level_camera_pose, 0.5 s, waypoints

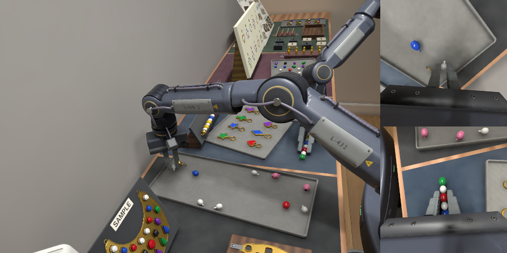R 264 584 732, -27 82 -51, -88 0 47, 15. L -132 568 704, -1 100 6, -98 0 -19, 12. Base. Camera 1440, -7 53 84, 99 14 0
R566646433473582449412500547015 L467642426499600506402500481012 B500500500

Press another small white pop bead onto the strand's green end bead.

R566646433473582449412500547000 L477638425499600506403498524000
